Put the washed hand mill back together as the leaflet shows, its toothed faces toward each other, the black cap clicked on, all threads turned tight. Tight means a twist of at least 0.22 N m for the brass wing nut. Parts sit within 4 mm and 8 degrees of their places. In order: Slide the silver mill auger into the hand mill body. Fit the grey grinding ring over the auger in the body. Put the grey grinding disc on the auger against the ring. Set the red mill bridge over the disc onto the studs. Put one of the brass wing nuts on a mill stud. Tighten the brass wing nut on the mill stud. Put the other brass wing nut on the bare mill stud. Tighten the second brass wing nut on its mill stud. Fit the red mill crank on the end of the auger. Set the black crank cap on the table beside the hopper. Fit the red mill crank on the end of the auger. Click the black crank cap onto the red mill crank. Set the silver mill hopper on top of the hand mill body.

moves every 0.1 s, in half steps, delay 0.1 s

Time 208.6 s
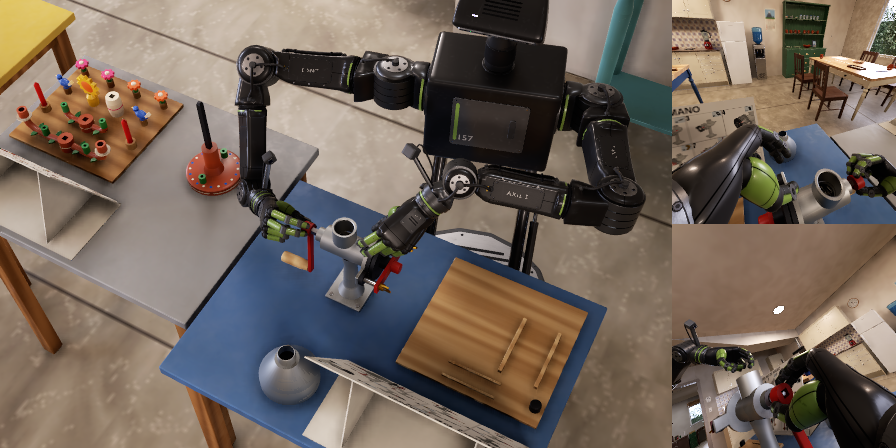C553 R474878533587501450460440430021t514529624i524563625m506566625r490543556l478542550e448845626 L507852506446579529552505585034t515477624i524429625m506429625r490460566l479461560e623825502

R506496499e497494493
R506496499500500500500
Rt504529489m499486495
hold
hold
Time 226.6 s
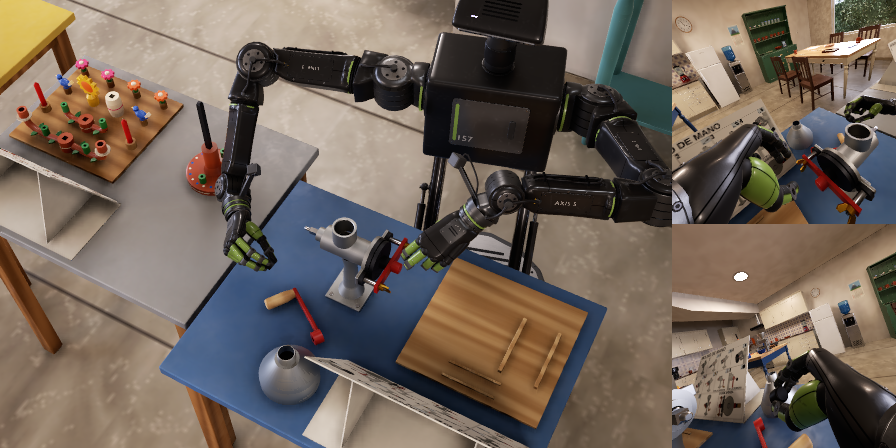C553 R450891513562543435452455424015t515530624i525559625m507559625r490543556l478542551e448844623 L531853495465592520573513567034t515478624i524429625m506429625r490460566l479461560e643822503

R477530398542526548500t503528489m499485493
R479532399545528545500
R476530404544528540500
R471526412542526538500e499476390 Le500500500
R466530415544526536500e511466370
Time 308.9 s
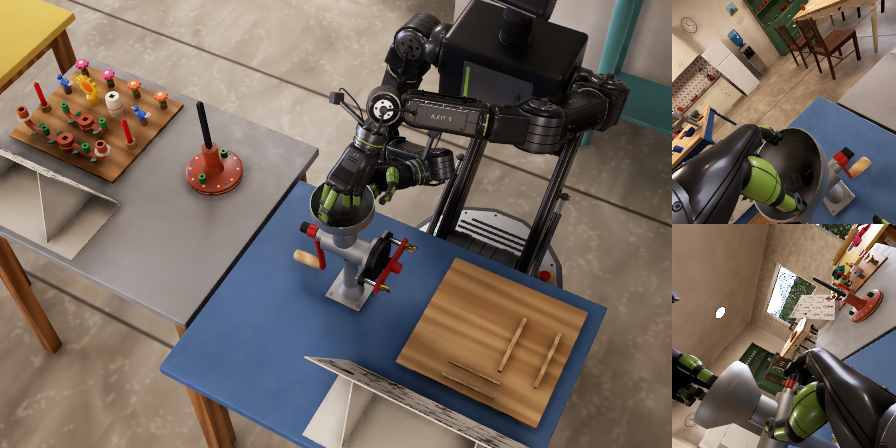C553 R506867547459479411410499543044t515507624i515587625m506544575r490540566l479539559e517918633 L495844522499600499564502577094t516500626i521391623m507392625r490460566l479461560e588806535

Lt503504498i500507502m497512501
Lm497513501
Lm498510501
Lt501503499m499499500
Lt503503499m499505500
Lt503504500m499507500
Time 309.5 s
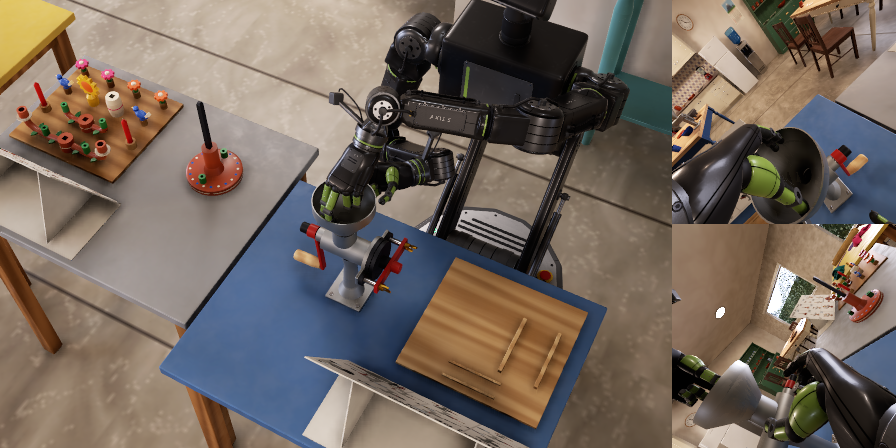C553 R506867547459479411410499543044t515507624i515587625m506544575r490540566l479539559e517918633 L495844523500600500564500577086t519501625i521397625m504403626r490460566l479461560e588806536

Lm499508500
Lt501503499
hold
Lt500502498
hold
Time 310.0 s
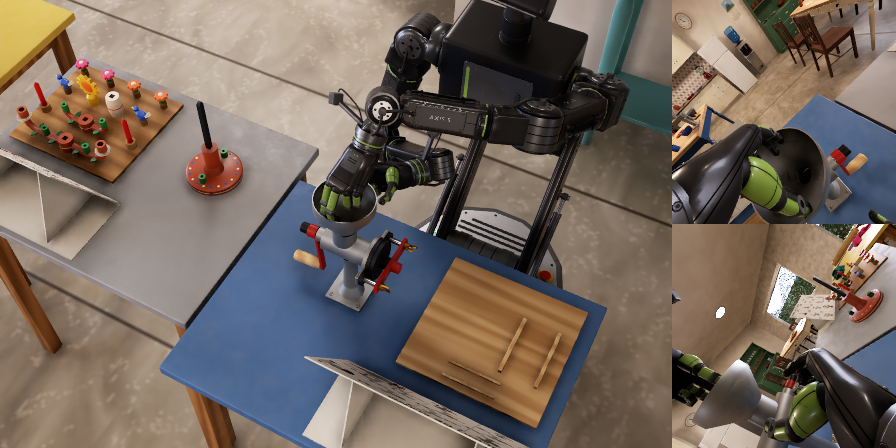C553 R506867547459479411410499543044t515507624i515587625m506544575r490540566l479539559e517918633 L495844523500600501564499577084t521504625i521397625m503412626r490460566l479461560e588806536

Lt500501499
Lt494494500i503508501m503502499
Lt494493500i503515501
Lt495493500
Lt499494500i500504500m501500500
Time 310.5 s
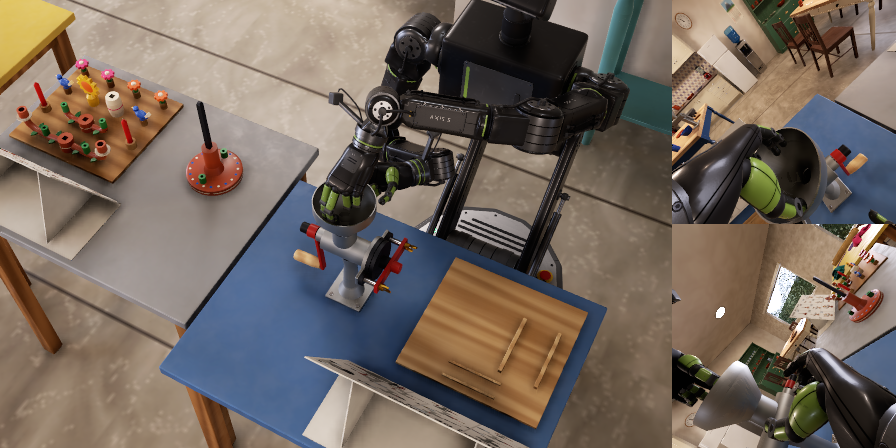C553 R506867547459479411410499543044t515507624i515587625m506544575r490540566l479539559e517918633 L495844523500600501564499577070t515497624i524411626m506413625r490460566l479461560e588806536

Lt500498500m501500500
Lt500494500i500502500m500503500r500500499l500500499
Lt500490500i500505500m500505499r500500497l500500497
Lt500498500i500501500m500501500r500500501l500501500
Lt500503500i500501500m500497500l500500501
Lr500500502
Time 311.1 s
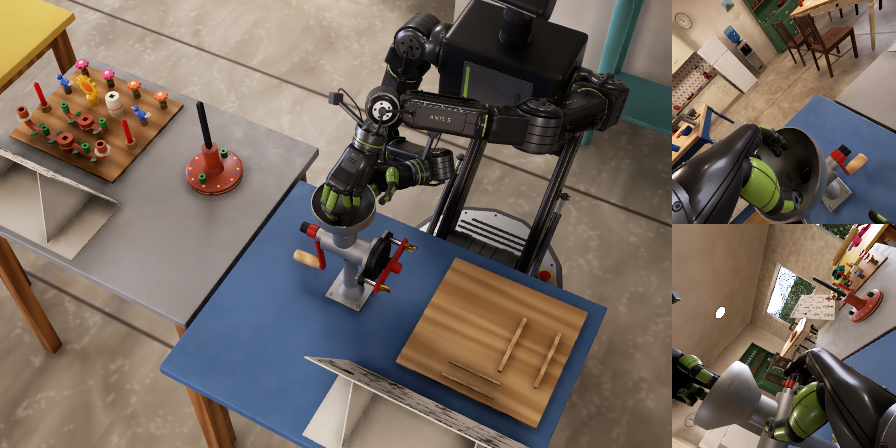C553 R506867547459479411410499543044t515507624i515587625m506544575r490540566l479539559e517918633 L495844523500600501564499577060t515489624i524413626m506416625r490460565l478461558e588806536

hold
hold
L502490498
L502478498
L500460498
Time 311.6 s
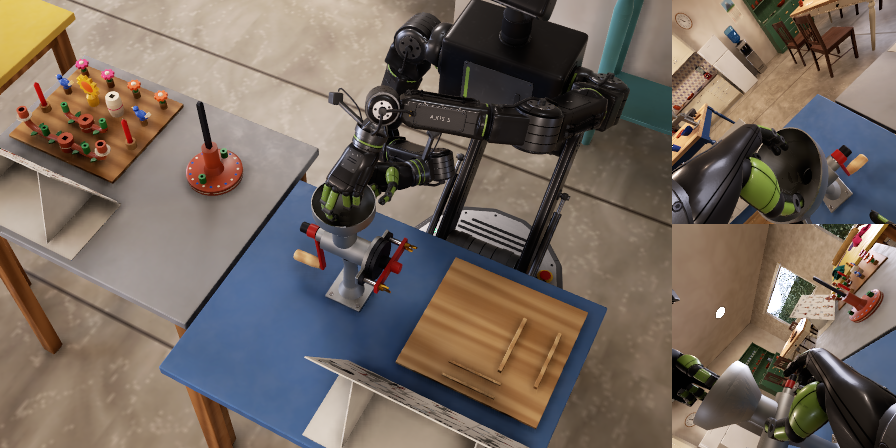C553 R506867547459479411410499543044t515507624i515587625m506544575r490540566l479539559e517918633 L495843522500600501564499577065t515493624i524414626m506413625r490460566l478461559e588806536

L502446498
L515438497
L534440494
L561450487e554468479
L584464482e580468463
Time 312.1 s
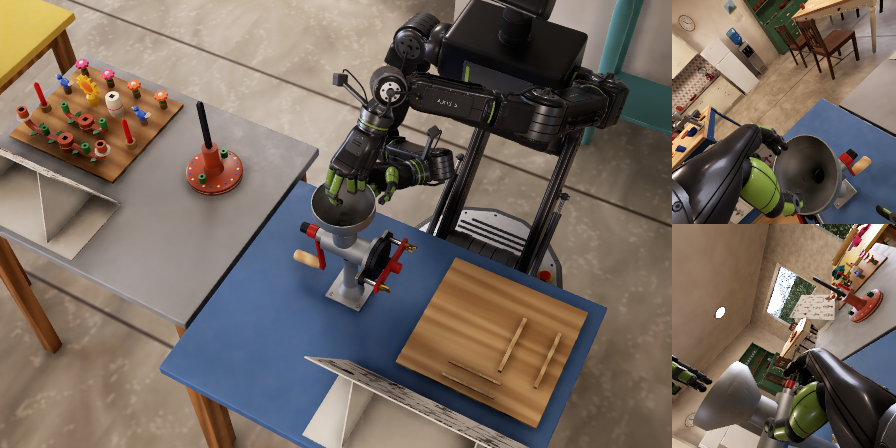C553 R506867547458479412410499543044t515507624i515587625m506544575r490540566l479539559e517918633 L499830521500600501564500577065t515493624i524414626m506413625r490460566l478461559e589802538

L599478479
L602492477
L602502475500500500500
L602508475e602504461
L600510477500500500500
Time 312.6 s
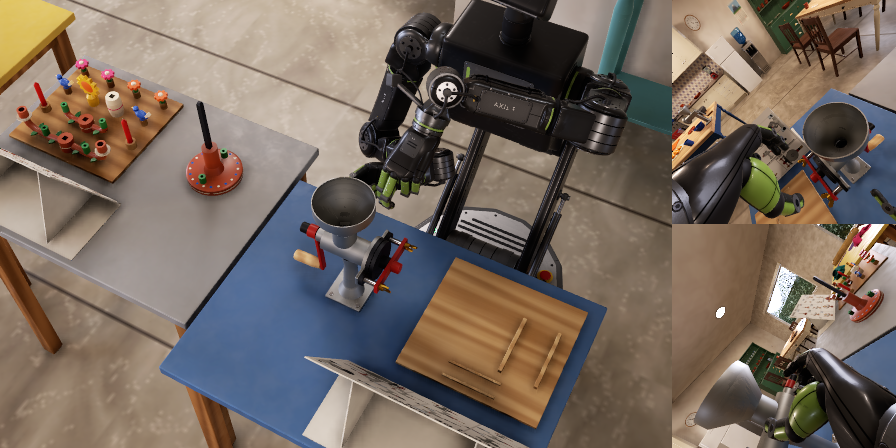C553 R506867547459479411409499542044t515507624i515587625m506544575r490540566l479539559e517918633 L525827515499600500564501577065t515493624i524414626m506413625r490460566l478461559e613797526

L591508480
L570506486500500500500
L544504492
L521500498
L506498501
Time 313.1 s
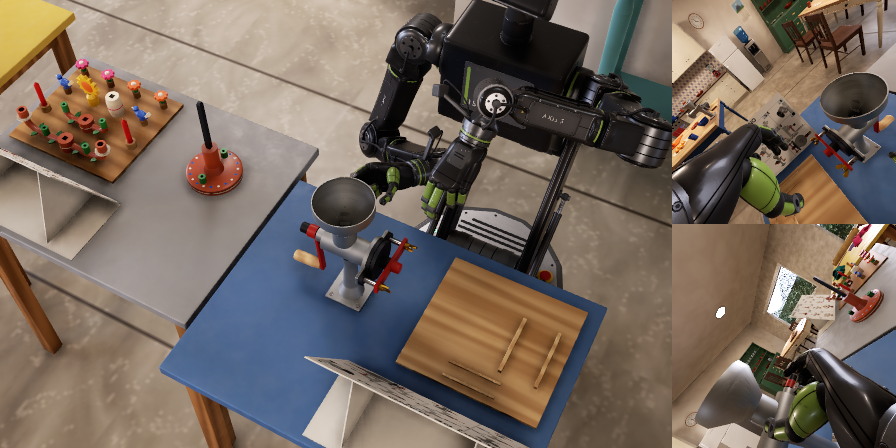C553 R506867547459479411409499542044t515507624i515587625m506544575r490540566l479539559e517918633 L543829510498600500564501577065t515493624i524414626m506413625r490460566l478461559e634800520

hold
hold
hold
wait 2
L499498504
hold
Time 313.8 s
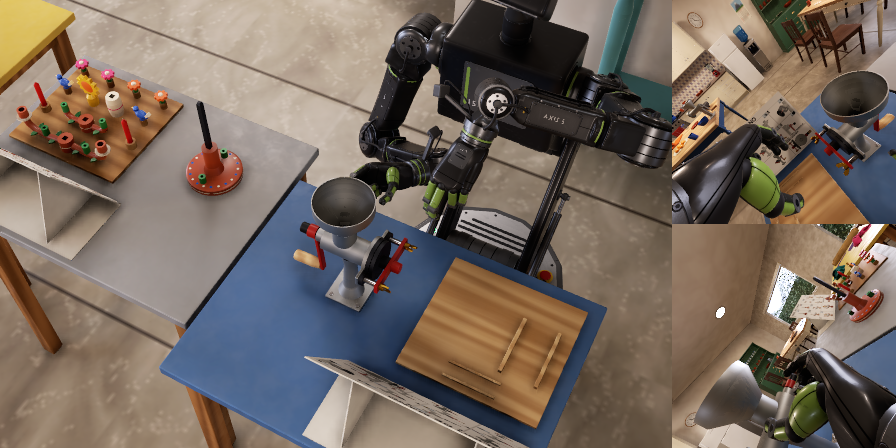C553 R506867547459479411410499543044t515507624i515587625m506544575r490540566l479539559e517918633 L543829510499600500564501577065t515493624i524414626m506413625r490460566l478461559e634800520

hold
hold
hold
hold
hold
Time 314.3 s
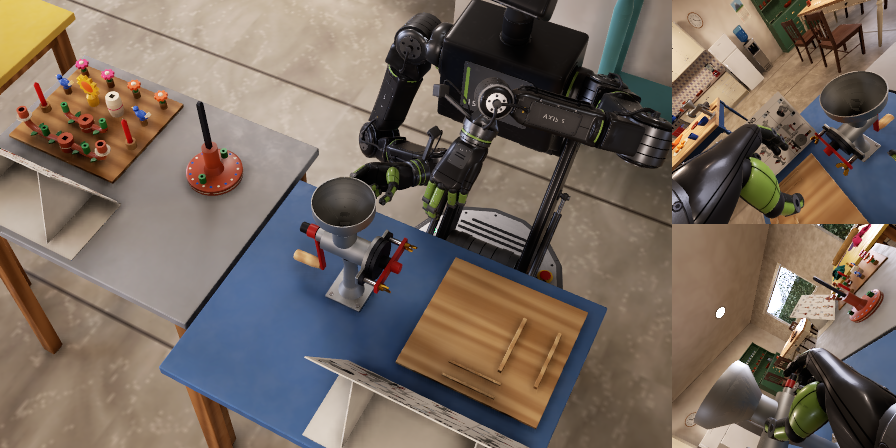C553 R506867547459479411410499543044t515507624i515587625m506544575r490540566l479539559e517918633 L543829510499600500564501577065t515493624i524414626m506413625r490460566l478461559e634800520

hold
hold
hold
hold
hold
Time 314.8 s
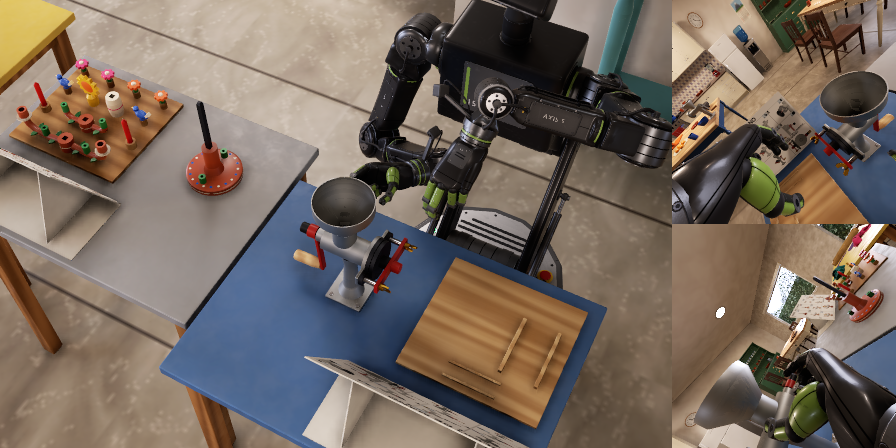C553 R506867547459479411410499543044t515507624i515587625m506544575r490540566l479539559e517918633 L543829510499600500564501577065t515493624i524414626m506413625r490460566l478461559e634800520

done
